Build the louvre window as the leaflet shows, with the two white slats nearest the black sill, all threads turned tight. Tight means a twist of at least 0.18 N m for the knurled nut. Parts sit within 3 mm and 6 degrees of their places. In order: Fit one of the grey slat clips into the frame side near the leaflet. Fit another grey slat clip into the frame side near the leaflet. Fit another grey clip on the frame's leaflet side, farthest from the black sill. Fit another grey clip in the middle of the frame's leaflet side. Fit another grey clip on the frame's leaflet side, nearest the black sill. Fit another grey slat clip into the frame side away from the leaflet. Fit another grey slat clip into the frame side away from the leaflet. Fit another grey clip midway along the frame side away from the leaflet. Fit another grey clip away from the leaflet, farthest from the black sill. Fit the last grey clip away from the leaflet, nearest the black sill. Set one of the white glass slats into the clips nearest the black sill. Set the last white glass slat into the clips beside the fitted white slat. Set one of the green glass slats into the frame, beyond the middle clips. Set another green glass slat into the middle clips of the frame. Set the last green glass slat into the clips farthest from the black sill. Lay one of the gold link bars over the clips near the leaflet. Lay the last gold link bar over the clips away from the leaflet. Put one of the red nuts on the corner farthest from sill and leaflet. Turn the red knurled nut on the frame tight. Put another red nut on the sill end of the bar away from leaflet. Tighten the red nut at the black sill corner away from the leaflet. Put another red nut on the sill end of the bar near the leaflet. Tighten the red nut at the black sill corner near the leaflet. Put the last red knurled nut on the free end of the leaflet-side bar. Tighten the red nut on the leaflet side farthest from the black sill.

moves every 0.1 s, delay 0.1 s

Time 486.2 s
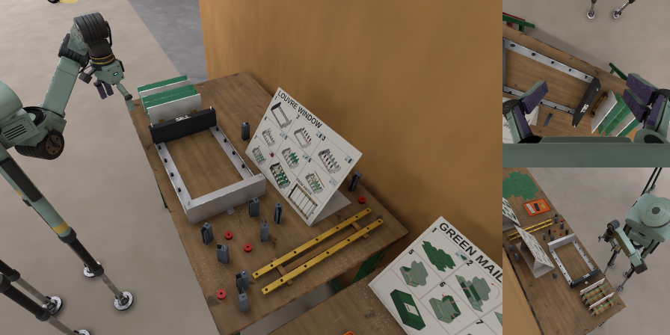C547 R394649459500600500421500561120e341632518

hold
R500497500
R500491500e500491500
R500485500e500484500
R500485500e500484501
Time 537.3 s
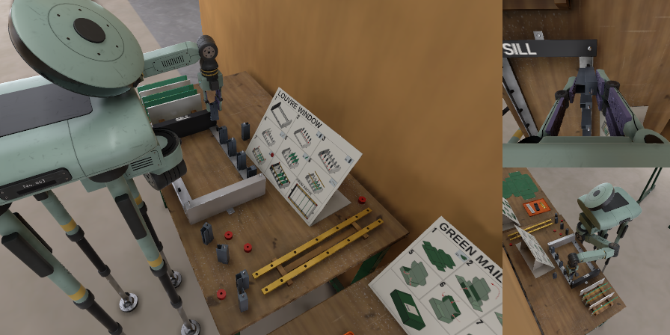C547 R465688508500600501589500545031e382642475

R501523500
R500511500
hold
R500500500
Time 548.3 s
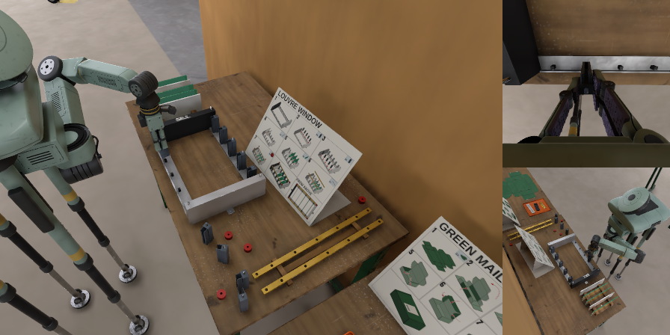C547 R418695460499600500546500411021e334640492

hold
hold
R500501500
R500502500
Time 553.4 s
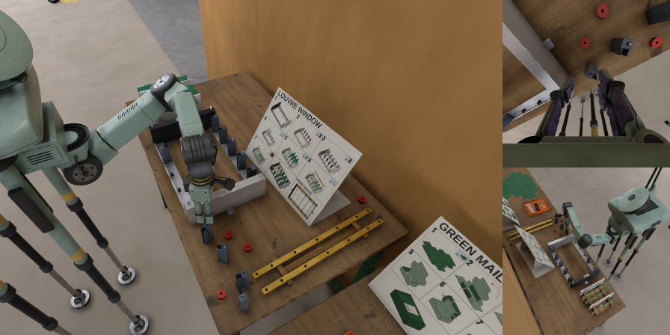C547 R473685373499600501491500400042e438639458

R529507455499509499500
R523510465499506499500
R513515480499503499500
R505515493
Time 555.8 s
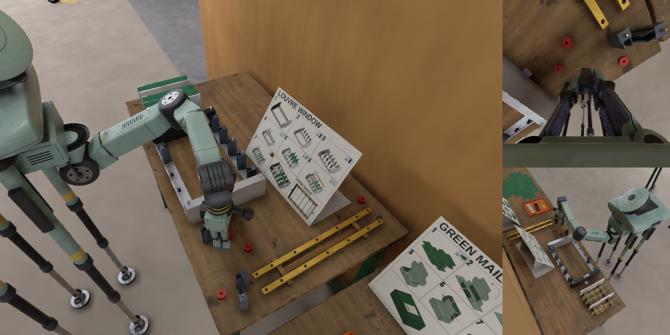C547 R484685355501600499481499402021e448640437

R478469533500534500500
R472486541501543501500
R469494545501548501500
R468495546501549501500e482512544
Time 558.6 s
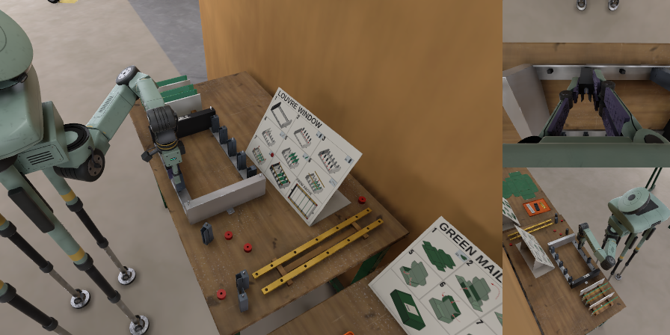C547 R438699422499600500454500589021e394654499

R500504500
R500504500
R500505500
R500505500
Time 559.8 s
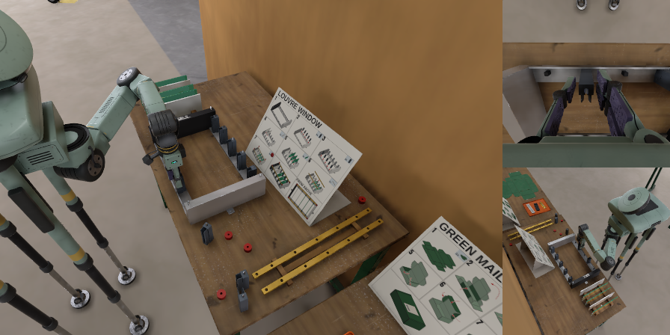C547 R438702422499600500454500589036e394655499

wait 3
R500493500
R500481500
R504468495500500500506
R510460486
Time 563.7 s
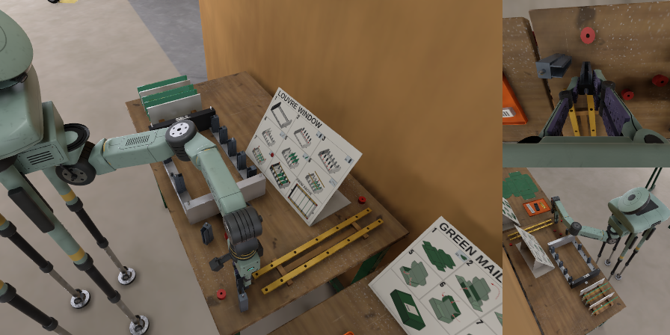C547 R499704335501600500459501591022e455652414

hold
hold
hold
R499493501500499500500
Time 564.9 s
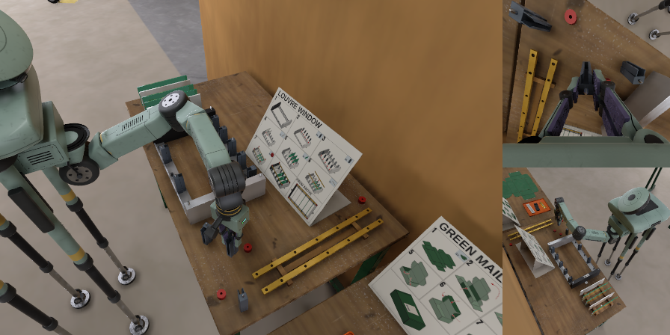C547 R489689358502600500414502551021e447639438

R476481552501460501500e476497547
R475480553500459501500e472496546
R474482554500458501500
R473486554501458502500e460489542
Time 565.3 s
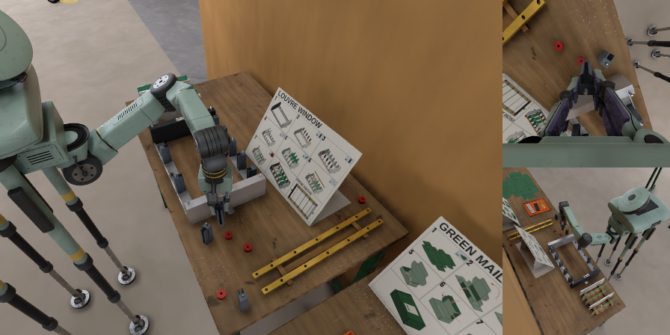C547 R479681380502600500400502496021e437637459

R471490553501458502500e462500542
R470496552500458501500e459503541
R470503553500457501500
R468509552500458501500
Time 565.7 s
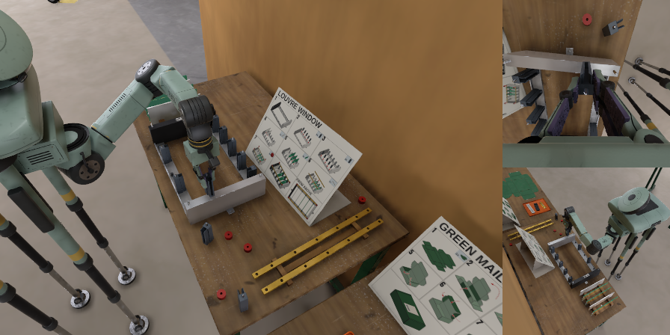C547 R468676403501600500421501439021e420635477

R467514550500458501500
R465517547500459501500e447514531
R463518545500459501500e447520528
R459519542500460501500
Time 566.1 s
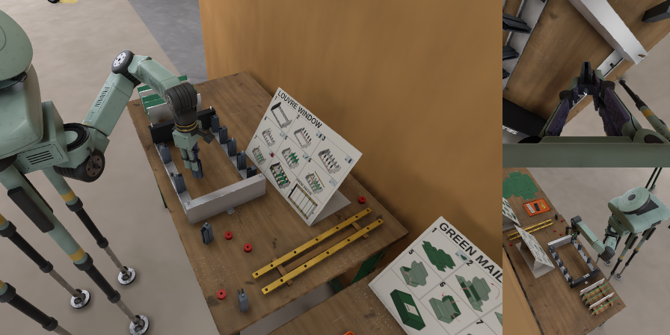C547 R454681424501600500469500405021e397636492

R456519537501460501500
R457518526501464501500
R459518516500468501500
R469518508500477501500
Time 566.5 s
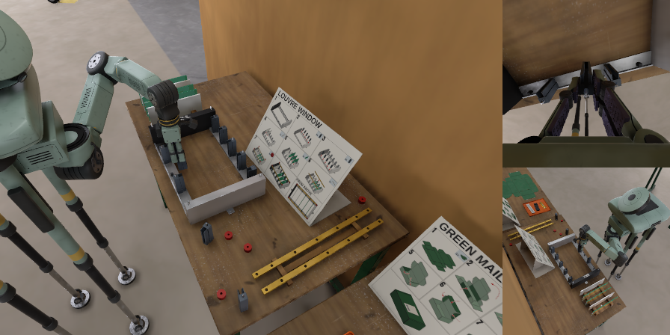C547 R437690439500600501526501403021e370640498

R484517502500489501500
R495514500500496501500
hold
hold
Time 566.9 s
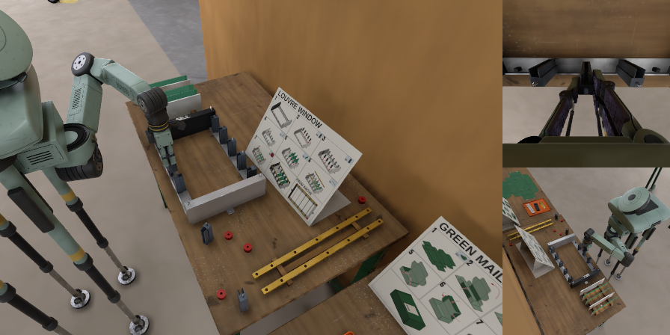C547 R428697441499600500546501411021e359641498

hold
R500501500
R500503499499500499500
R500504499
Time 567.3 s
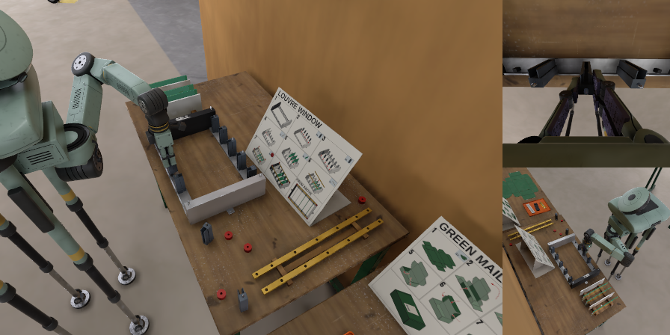C547 R428697441499600500546501411021e359641498

R500504500
R501504500
R501505500
R500505500
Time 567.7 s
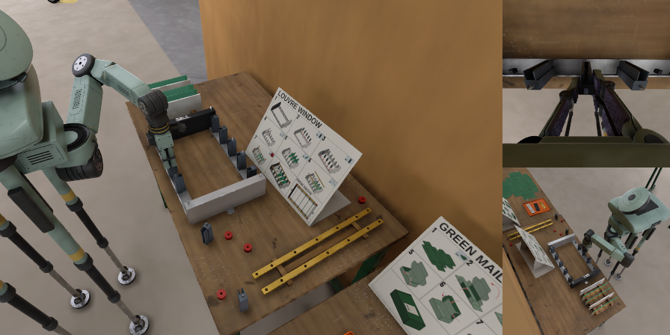C547 R428699441500600500546500411021e359642499

R500505500
R500504500500500499500
R500504500
R500505500
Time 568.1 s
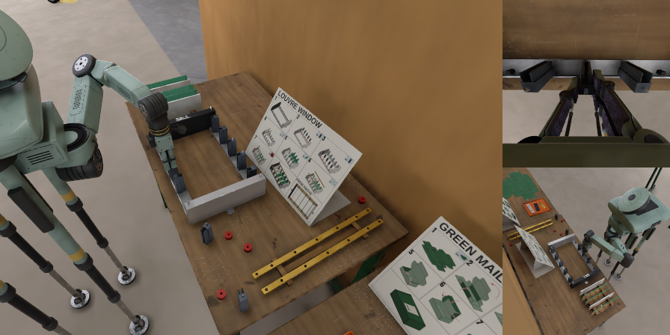C547 R428701441500600500546500411021e359643499

R501505500
R501503500
hold
hold
R500500500500500500500
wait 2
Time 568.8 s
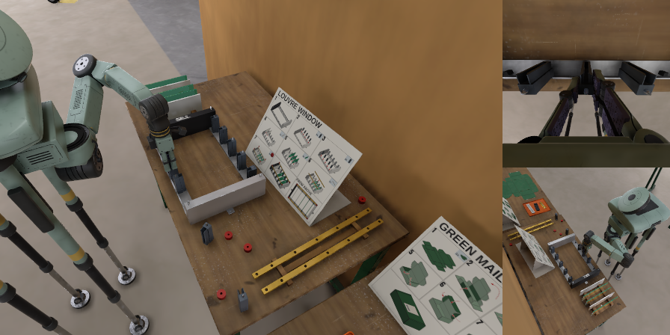C547 R428702441500600500546500411021e359643499

hold
R500500500500500500515
R500501500
hold
hold
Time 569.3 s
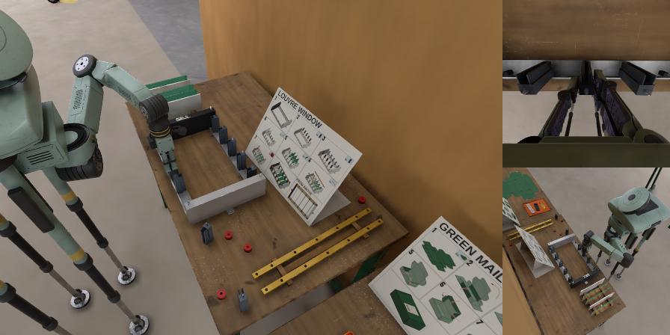C547 R428702441500600500546500411028e359643499

hold
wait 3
R500495500
R500482500
R503469496500502499506
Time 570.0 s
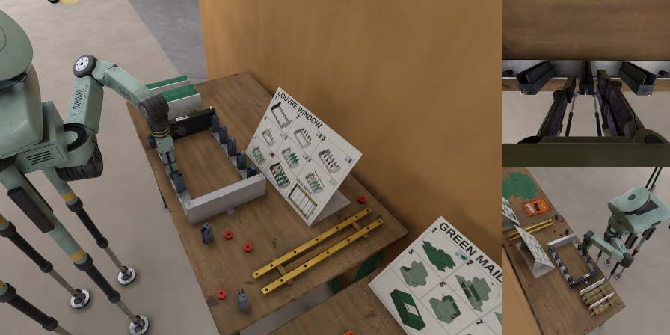C547 R428702441500600500546500411036e359643499

R509461485500507499500
R517463471500512500500e547492498
R526477456500517501500e570494496
R531492447500521501500e583499490
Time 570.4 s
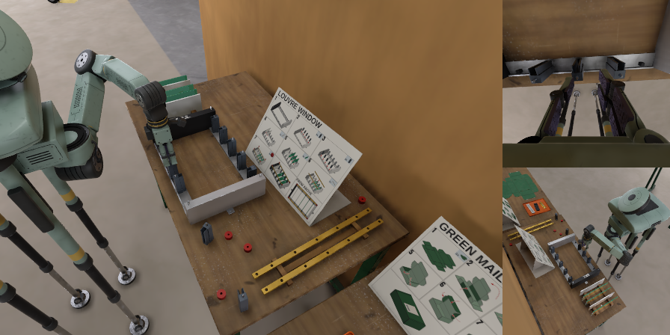C547 R432687435501600500538500407042e367638498

R532497445500523500500e584502482
R533497443499523500500e578500474
R534498442499523500500e571495466
R533499444500522499500e568503462
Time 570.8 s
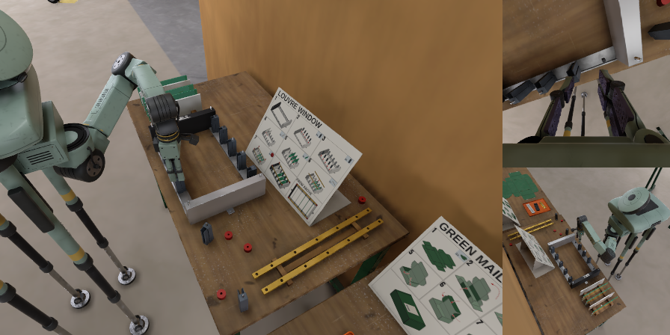C547 R445684412500600500507500400042e401637490

R532500445500522499500e566513459
R533501443499523499500e560513454
R533502442499523499500
R532502443499523499500
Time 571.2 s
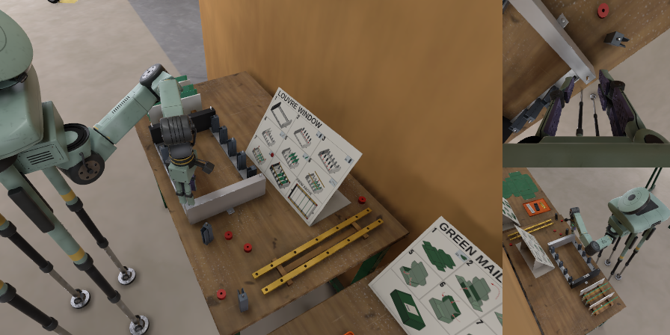C547 R458684389499600500475500403042e428640472

R532502444499523499500
R533503445499523499500
R533503444500523499500
R532503444500522499500
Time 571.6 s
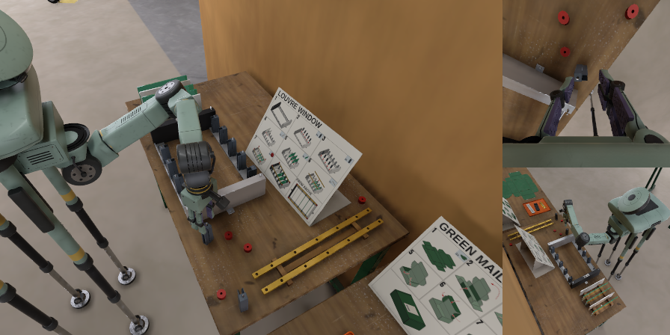C547 R472685365499600500444499417042e444641449

R533503443499523498500
R533503443499523498500
R533502445499522499500
R532503446499522499500
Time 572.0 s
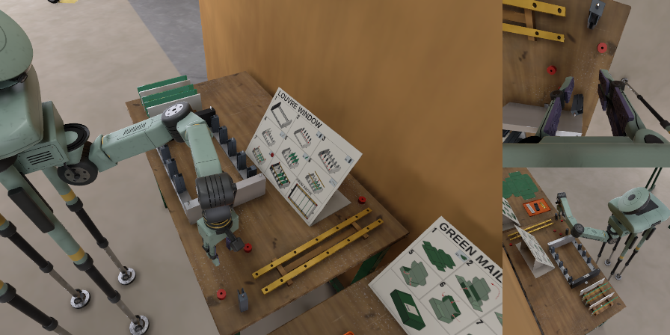C547 R485686341499600500421499439042e452644423

R528506453499519498500
R521509463500515498500
R512514479500508498500
R506515491499504498500
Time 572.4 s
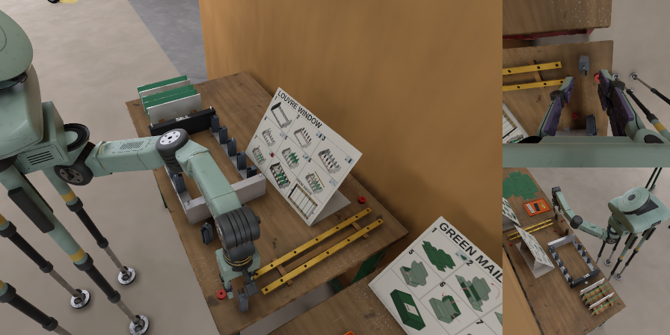C547 R496687322499600500407499463042e452648397

R503510499
R501503500
R500500499500500500500
hold
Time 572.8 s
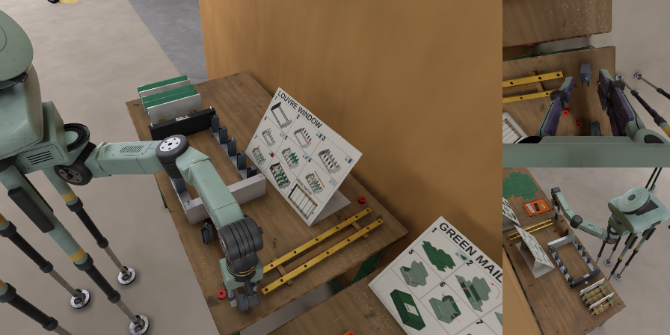C547 R498691319500600499406500466042e452650395

hold
R501515502500502500491
R502529503500504500500
R501532502
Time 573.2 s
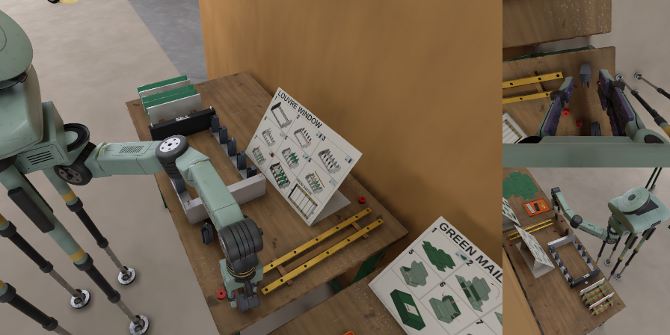C547 R498693319500600500405500467041e453651396

R500525500500501500464
R500514500
hold
hold
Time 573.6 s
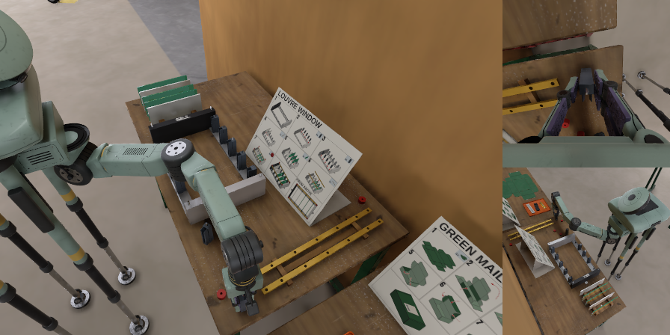C547 R498704320500600500405500470023e454656398

hold
hold
R499498500
R498488502500501500500
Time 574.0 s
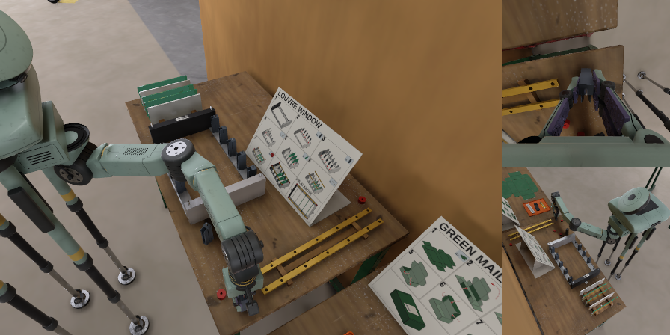C547 R498704320500600500405500470021e454656398

R496476508500504500500
R486470523500511500500
R476471539500519500500
R471473548500523500500
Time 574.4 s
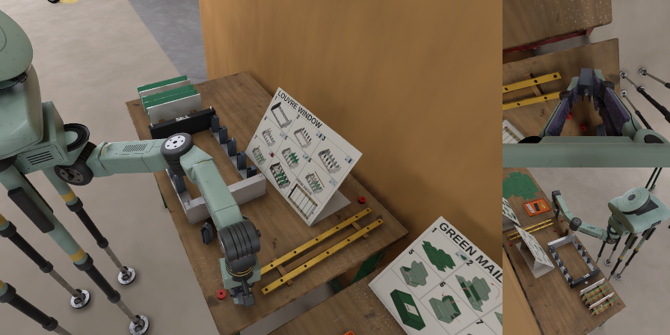C547 R495696324500600500403500477021e454651403

R470474551500524501500
R469475550501524501500
R469474551501525501500
R469475550501525502500
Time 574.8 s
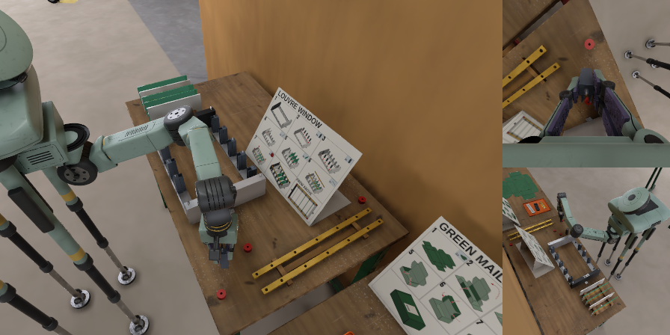C547 R483685345502600499401502511021e452646428

R468478551501525502500
R468481553501526501500e477490550
R468484553501526501500e473491550
R466487554501526501500e470495550
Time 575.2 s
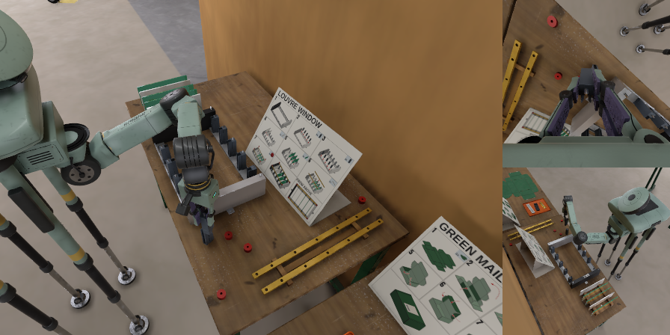C547 R470676366501600499411502546021e445643449

R467492553501526502500e466498549
R467496554501526502500e459496549
R468503553500526501500e453497548
R474522542500521501500e460507541
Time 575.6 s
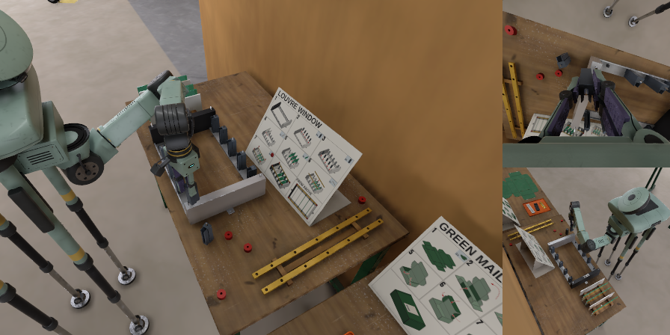C547 R456672390501600500435501576021e430641471

R481540530501515501500e468512532
R490549516501508501500e478510520
R497545505e490510511
R500535500e499511505
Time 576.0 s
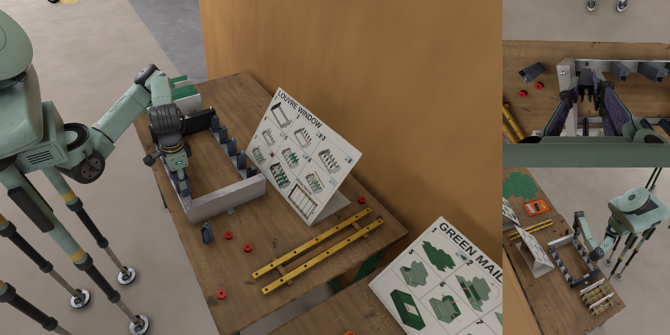C547 R448686403500600500453500588021e416645485

R500524500
R499511500
R500503500
hold
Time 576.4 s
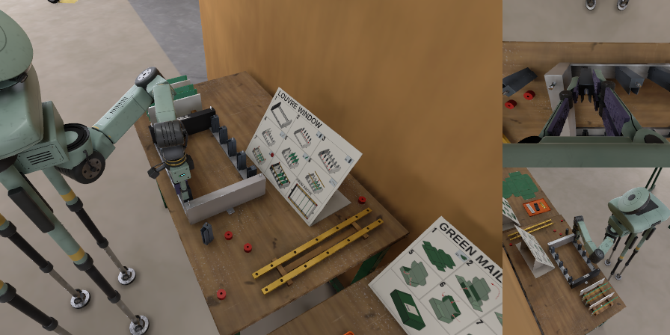C547 R448697403500600500454500589021e416649487

hold
R500500500
R499502500
R499503500500501500500
R499504500
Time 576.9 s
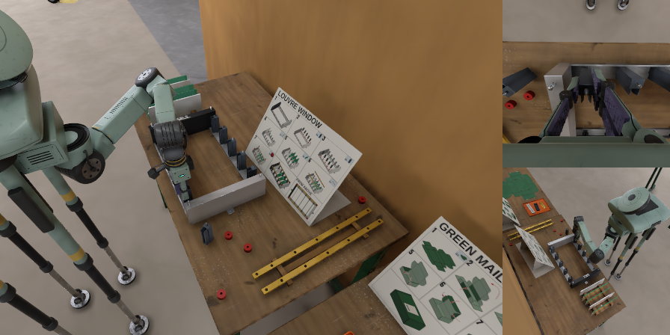C547 R448698403500600500454500589021e416649487

R500504500
R500505500
R500505500
R500505500
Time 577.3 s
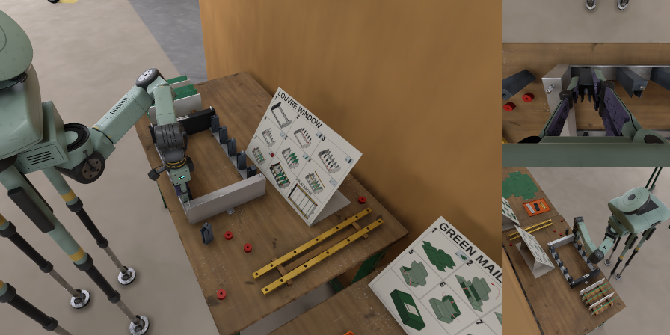C547 R448699403500600500454500589021e416650487

R500504500
R500504500
R500504500
R500504500
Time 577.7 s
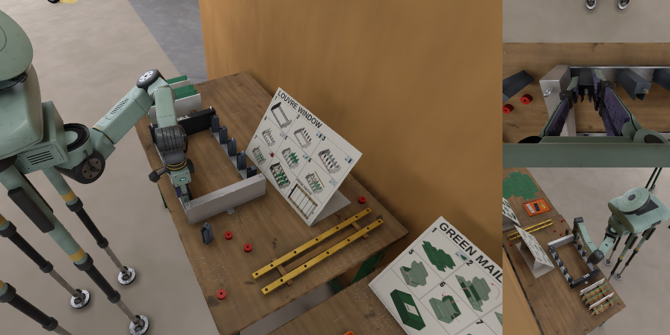C547 R448701403500600500454500589021e416651487

R500504500
hold
R500502500
hold
hold
R500500500
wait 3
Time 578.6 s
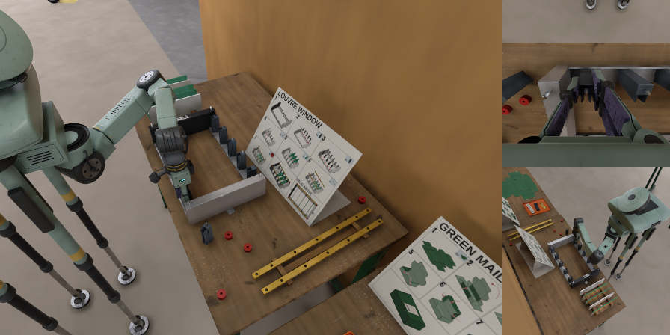C547 R448702403500600500454500589021e416651487

R500500500500500500515
R500501500
R500502500
hold
hold
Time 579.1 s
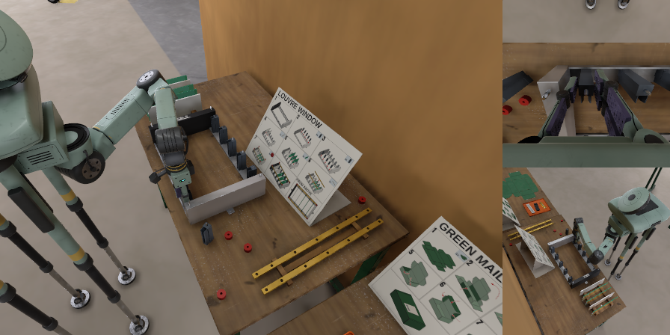C547 R448703403500600500454500589032e416651487

hold
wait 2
R500495500
R500483500
R501470498500499500506
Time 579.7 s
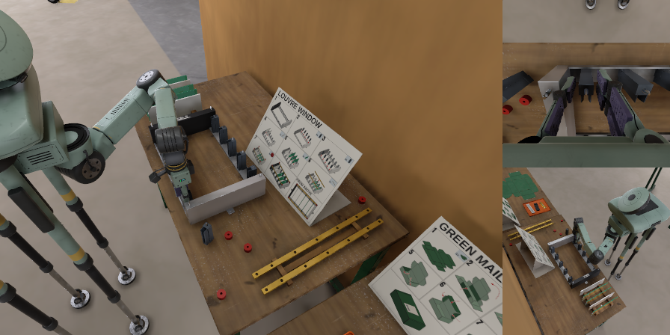C547 R448701403500600500454500589036e416651487

R505458493500496500500
R512458484500492501500
R523474469500484501500
R532490457500478500500e533480461
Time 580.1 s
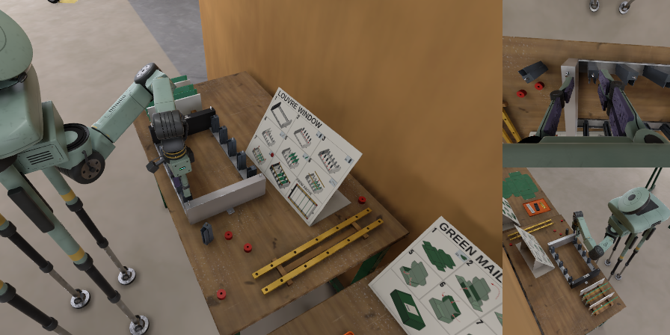C547 R451685398500600500447500585042e418643483

R536500453500476500500e540493457
R534505455500477500500e536498459
R529511462500480499500e531506465
R521514473500485499500e525515476
